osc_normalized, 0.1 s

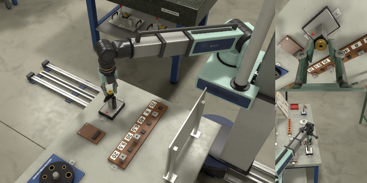R 424 543 134, 0 0 -100, -58 -82 0, 32. Base. Camera -134 1178 1057, 36 -56 -74, -84 -54 -1

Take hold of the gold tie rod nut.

[0.000, 0.000, 0.000, 0.000, 0.000, 0.169, 0.33, 0.000, 0.000, 0.000]
